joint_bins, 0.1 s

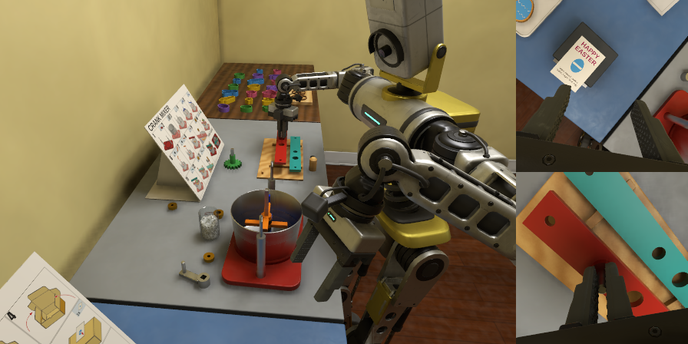R joints 107 126 -112 116 -103 87 -51, 179 -536 82, 0 -1 -100, -67 74 0, 10. L joints 87 84 -60 115 90 -95 -139, 407 389 300, 38 -1 -92, 17 -98 8, 64. Torso joints 469. Base. Camera 567 745 705, -19 -84 -52, -98 22 0

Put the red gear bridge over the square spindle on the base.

133 120 126 135 129 132 142 1 127 129 127 129 128 130 128 149 130 128 128 128
